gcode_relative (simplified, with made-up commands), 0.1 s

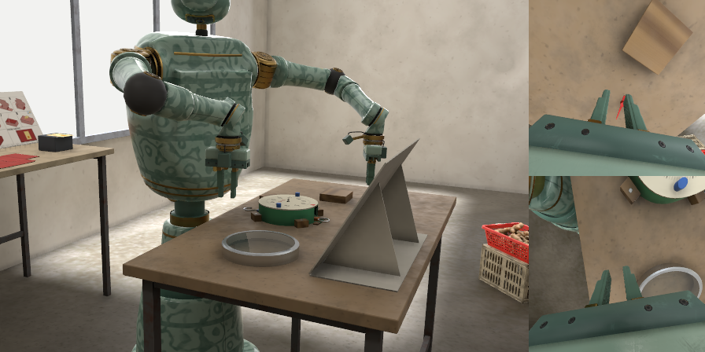R 298 -104 107, -1 -1 -100, 83 56 -1, 23. L 388 436 81, -1 -1 -100, -63 77 0, 26. Base. Camera 1374 -1062 458, -68 70 -21, 71 70 2

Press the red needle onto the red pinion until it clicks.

T2 G91 G1 X5.2 Y13.3 Z-7.3 A0.1 B0.2 C-1.3 S25.7
